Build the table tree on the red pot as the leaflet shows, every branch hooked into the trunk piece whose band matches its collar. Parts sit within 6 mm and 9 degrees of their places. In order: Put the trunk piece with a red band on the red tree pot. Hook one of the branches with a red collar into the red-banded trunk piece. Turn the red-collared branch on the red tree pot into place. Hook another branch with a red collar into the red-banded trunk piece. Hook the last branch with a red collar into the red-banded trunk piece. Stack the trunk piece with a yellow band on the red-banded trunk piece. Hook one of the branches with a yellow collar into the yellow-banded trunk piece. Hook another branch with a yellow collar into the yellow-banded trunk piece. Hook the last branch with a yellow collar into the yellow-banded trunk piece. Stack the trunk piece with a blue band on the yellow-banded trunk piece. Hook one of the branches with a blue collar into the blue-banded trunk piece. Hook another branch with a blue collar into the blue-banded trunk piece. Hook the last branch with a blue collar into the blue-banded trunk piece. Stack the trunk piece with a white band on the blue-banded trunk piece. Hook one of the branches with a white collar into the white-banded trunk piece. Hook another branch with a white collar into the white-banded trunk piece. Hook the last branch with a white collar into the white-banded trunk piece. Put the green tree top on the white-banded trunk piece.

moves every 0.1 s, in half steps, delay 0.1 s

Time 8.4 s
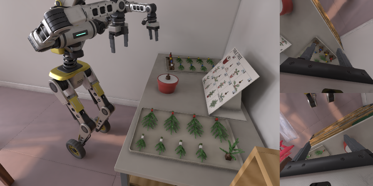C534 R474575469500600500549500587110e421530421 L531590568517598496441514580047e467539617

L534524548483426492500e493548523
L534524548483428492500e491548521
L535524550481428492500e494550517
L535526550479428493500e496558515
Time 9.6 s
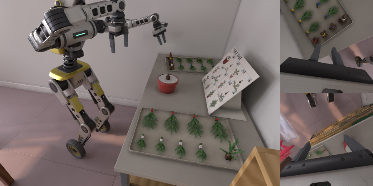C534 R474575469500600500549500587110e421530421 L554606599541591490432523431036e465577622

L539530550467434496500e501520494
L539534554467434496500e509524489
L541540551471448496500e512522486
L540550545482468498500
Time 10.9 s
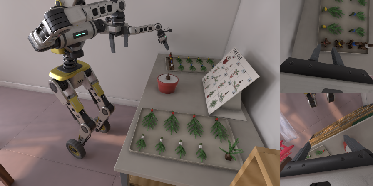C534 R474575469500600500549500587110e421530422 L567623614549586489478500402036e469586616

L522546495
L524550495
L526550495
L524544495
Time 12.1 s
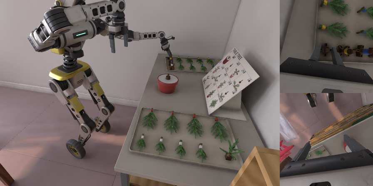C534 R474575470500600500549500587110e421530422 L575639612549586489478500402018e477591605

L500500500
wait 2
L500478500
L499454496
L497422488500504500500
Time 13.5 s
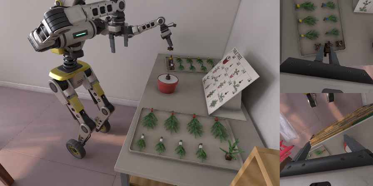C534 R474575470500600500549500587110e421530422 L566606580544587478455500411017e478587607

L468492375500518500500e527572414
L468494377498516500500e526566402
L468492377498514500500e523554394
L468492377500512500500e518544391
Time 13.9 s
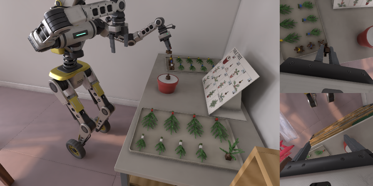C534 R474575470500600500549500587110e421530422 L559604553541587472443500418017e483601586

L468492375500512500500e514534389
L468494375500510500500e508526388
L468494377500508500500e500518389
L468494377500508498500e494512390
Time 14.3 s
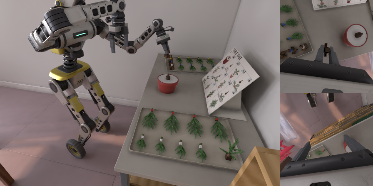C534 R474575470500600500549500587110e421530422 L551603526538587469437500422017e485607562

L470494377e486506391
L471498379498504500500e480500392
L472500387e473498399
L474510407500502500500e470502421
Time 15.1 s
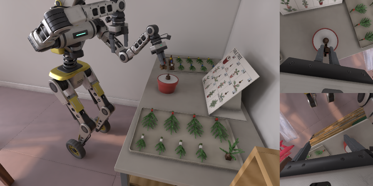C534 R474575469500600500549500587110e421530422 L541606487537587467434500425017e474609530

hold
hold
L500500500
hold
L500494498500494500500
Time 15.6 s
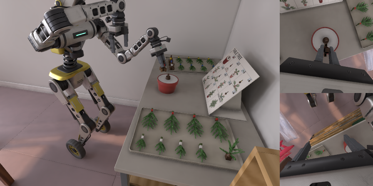C534 R474575470500600500549500587110e421530422 L541608487537587467434500425017e473610530

L500490498500488500500e494496483
L498496496500478500500e479498464
L497504494500470500500e463498448
L497506494500474498500e461496450
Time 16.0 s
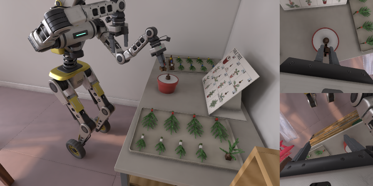C534 R474575469500600500549500587110e421530422 L541607487542587473446500416017e469609523

L496506497502484498500e471496463
L498504498502492500500
hold
hold
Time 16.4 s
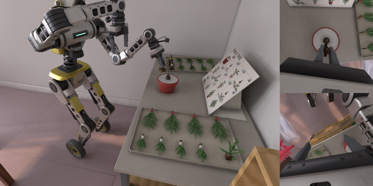C534 R474575470500600500549500587110e421530422 L540608486544587477453501412017e465608518

hold
L502500500
L506500497
L510500497
L509500495
L509500495
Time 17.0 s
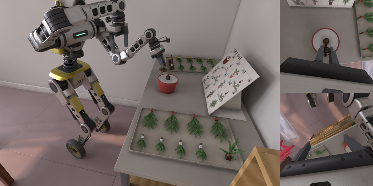C534 R474575469500600500549500587110e421530422 L542608486544587477453501412017e466607518

L509500495498500498500
L509500495
L509502495
L511500495e501490492
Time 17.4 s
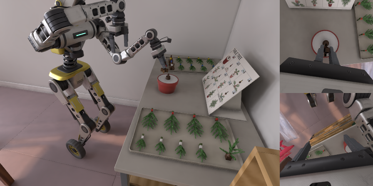C534 R474575470500600500549500587110e421530422 L543608484545586476453500412017e467606518

L511500495
L507500495
L507500495
L509500495
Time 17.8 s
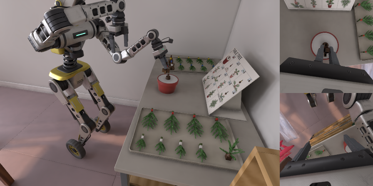C534 R474575469500600500549500587110e421530422 L546608483545586476453500412017e467605517

L511500495
L509500495
L509500495
L509502495
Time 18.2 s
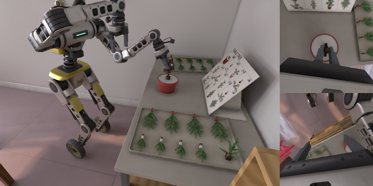C534 R474575470500600500549500587110e421530422 L548609482545586476453500412017e469603516

L509502495
L508504497e497496494
L504506499
L500510498
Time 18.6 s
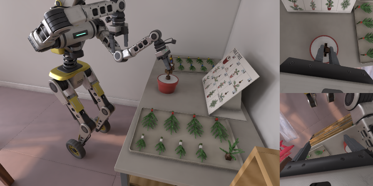C534 R474575470500600500549500587110e421530422 L550609481545586476452500412017e469602516

L500512500
L500512500
L500512500
L498512500
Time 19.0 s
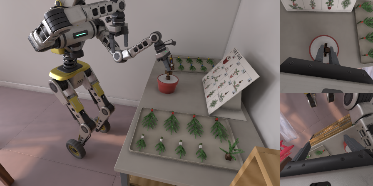C534 R474575469500600500549500587110e421530422 L550612481545586476453500412017e468603516

L498512500
L500512500
L500512500
L500508500
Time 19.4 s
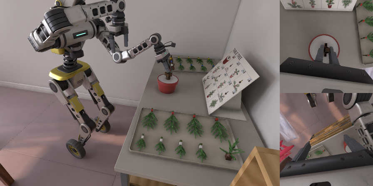C534 R474575470500600500549500587110e421530422 L550614481545586476453500412017e467605516

hold
hold
L500502500500500500519
hold
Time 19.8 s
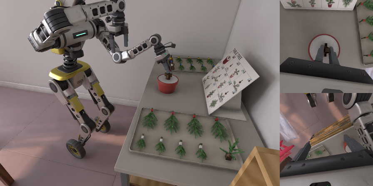C534 R474575470500600500549500587110e421530422 L549615481545586476453500412036e467605516

hold
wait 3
L485490508
L469482522
L459476545500494500500
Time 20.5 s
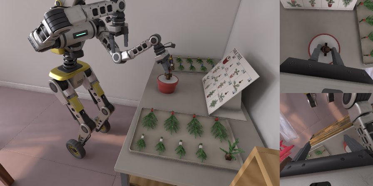C534 R474575469500600500549500587110e421530422 L547614482545586476453500412036e465607516

L459474572500488500500
L468480601500482502500
L479486622500478502500e505528536
L488492631500476502500e505518528
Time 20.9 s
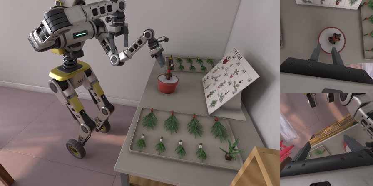C534 R474575469500600500549500587110e421530422 L540609500547586480462500408036e463612520

L494496630500474500500e504508518
L498498615502478500500e505500505
L502500598502482500500e509498507
L503500568e510494503
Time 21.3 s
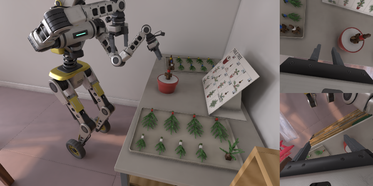C534 R474575470500600500549500587110e421530422 L539608526550586488477500403036e464613523

L502500544500496500500e507490495
L501500520e503492494
hold
L500500502
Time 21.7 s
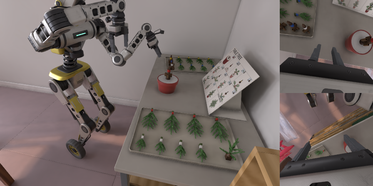C534 R474575469500600500549500587110e421530422 L540608534550586489480499402036e465612522

hold
hold
B500500494
B500500484
B500500472
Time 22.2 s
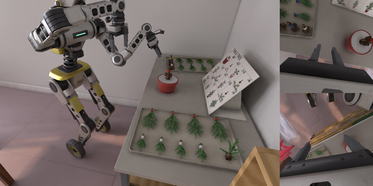C534 R473575468500600500551500586110e419530421 L540608531550586489478500402036e465612520

R500500498 L499500496 B500500461
B500500451
R498500498 B500500442
B500500435
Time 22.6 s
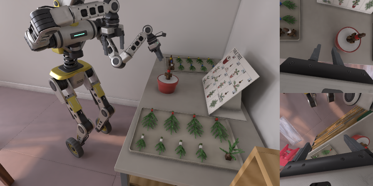C534 R465575456500600500562500578110e405530417 L540608509548586482465500406036e464612509

L500500498 B500500429
B500500425
R500500498 B500500422
L500498500 B500500421
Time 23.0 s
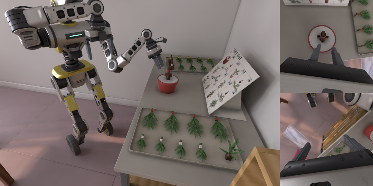C534 R449575440500600500578500563110e381530415 L534608474543586472445500417036e460612492

B500500422
B500500426
B500500430
B500500436
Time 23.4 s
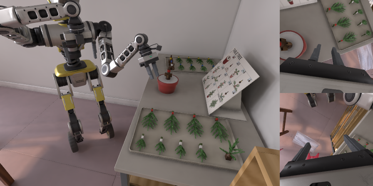C534 R429575427500600500590500543110e358530419 L520608442535586463428500431036e452612476

B500500443
B500500452
R502500502 L502500502 B500500462
B500500473
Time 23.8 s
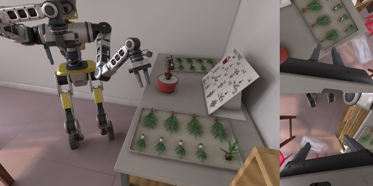C534 R415575422500600500596500529110e344530424 L507608423529586458418500443036e445612466

L502500502 B500500485
R502500500 L502500502 B501500496
B508500503
B518500506
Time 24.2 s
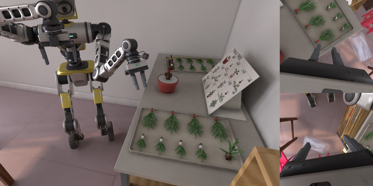C534 R413575421500600500596500527110e342530424 L505607420528586457417500445036e444612464

B528500509
B538500512
L500502500 B546501514
B554501516
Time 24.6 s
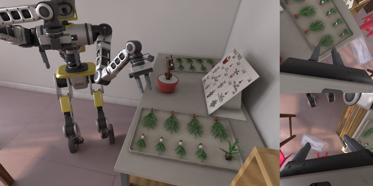C534 R421575407500600500595500530110e350530408 L513608409530586458419500442036e450612451

B560501519
B564501521
R502500500 B566501521
B568501521
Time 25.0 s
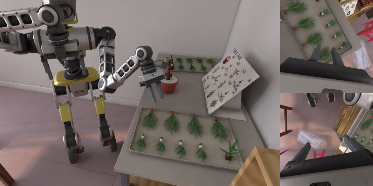C534 R436575383500600500593500536110e364530380 L527608391532586460422500437036e462612429

B567502521
B565502521
B561501520
B556501518
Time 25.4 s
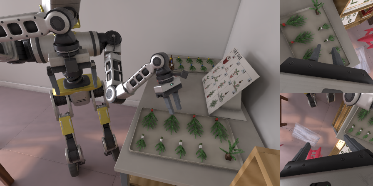C534 R453575359500600500591500542110e382530352 L544608373534586462426500432036e476612407

R498500500 B550501515
B542500513
B533500510
B523500507
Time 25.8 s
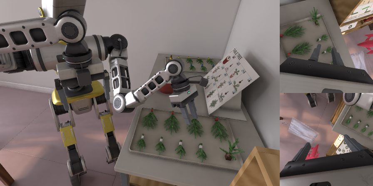C534 R465575344500600500589500545110e394530334 L555608361536586464429500429036e486612393

B512500504
hold
hold
hold
